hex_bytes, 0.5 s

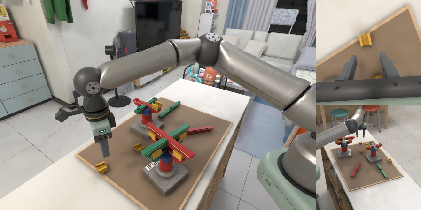R -166 411 405, 1 100 -1, -45 1 89, 47. Camera 1283, 1 53 85, 100 -1 0

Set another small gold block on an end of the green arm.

8F57AB9F77F47FF6E991E
